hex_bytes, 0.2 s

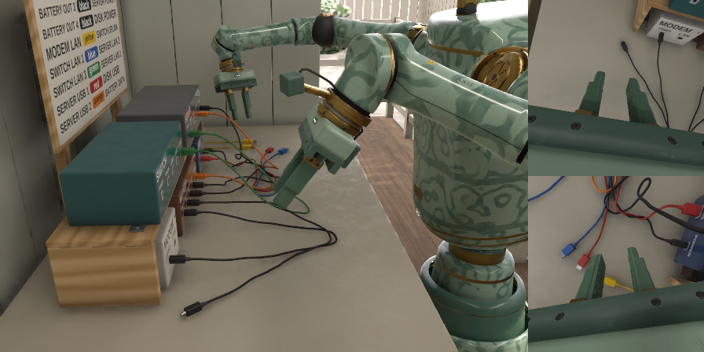R -70 377 1352, 18 92 -35, -88 0 -47, 31. L 21 283 618, -58 82 -1, -1 0 100, 30. Base. Camera 1324, -1 39 92, 100 2 0

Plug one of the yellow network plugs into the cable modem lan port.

7317A78499147A054CB87800800800800800800BAC800800800
